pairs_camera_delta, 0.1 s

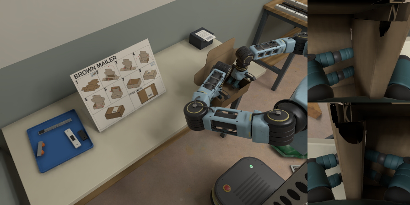R 466 -98 1296, 11 60 79, -78 55 -31, 10, tips 19 -10 109, 19 16 109, -19 16 108, -19 -11 109. L 283 13 1205, -15 74 65, -78 32 -54, 3, tips 19 7 107, 19 -13 107, -19 -13 107, -19 7 107. Base. Camera 1720, -2 -66 -75

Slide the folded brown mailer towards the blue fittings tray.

R: position x=-1 y=+0 z=-2 rotation rx=-1.6 ry=-1.7 rz=+2.2 grip=-3 thumb thumb_x=+0 thumb_y=+5 thumb_z=+0 index index_x=+0 index_y=+1 index_z=+0 middle middle_x=+0 middle_y=+0 middle_z=+0 ring ring_x=+0 ring_y=+5 ring_z=+0 | L: position x=+1 y=-2 z=+2 rotation rx=+4.4 ry=+4.1 rz=-3.7 grip=-3 thumb thumb_x=+0 thumb_y=-6 thumb_z=-5 index index_x=+0 index_y=+5 index_z=-1 middle middle_x=+0 middle_y=+5 middle_z=-1 ring ring_x=+0 ring_y=-11 ring_z=-12 | base forward=+0 left=+0 turn_left=+0.0
